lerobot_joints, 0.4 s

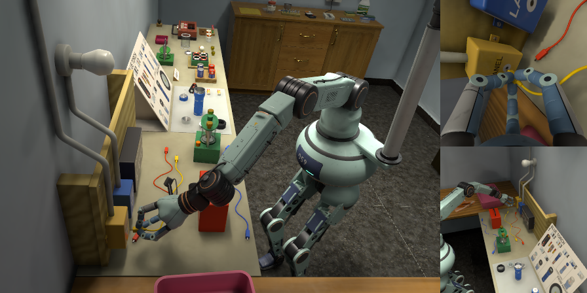R joints -19 63 53 -69 37 -78, 788 134 99, 69 -34 -64, -51 40 -76, 5, tips 0 -8 143, 11 4 143, -12 4 144. Torso joints 280. Base. Camera 971 785 874, -43 -69 -59, -88 46 10
{"j1.pos": -18.8, "j2.pos": 62.8, "j3.pos": 53.3, "j4.pos": -69.3, "j5.pos": 37.3, "j6.pos": -77.5, "grip.pos": 4, "thumb_x.pos": 0.0, "thumb_y.pos": -7.5, "thumb_z.pos": 142.6, "index_x.pos": 10.7, "index_y.pos": 3.8, "index_z.pos": 143.2, "middle_x.pos": -12.0, "middle_y.pos": 4.0, "middle_z.pos": 143.7, "t1.pos": 280.4, "forward.pos": 0.0, "left.pos": 0.0, "turn_left.pos": 0.0}

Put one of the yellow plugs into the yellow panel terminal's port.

{"j1.pos": -18.4, "j2.pos": 64.6, "j3.pos": 50.6, "j4.pos": -68.3, "j5.pos": 37.2, "j6.pos": -79.1, "grip.pos": 6, "thumb_x.pos": 0.0, "thumb_y.pos": -6.3, "thumb_z.pos": 142.2, "index_x.pos": -14.2, "index_y.pos": -1.3, "index_z.pos": 127.1, "middle_x.pos": 17.0, "middle_y.pos": -1.0, "middle_z.pos": 123.7, "t1.pos": 280.4, "forward.pos": -0.1, "left.pos": 0.0, "turn_left.pos": 0.0}
